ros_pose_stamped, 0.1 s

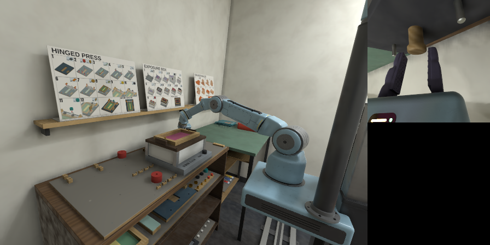R 812 -244 878, 43 -26 -87, 51 86 -1, 34. Base. Camera 70 826 1254, 54 -82 -21, -83 -56 6
pose: {position: {x: 0.8116, y: -0.2444, z: 0.8780}, orientation: {x: 0.254, y: 0.932, z: -0.071, w: 0.249}}
gripper: {position: 0.0344}
base: {forward: 0.0000, left: 0.0000, turn_left: 0.000}

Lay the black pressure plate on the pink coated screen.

pose: {position: {x: 0.8143, y: -0.2481, z: 0.8639}, orientation: {x: 0.254, y: 0.931, z: -0.071, w: 0.250}}
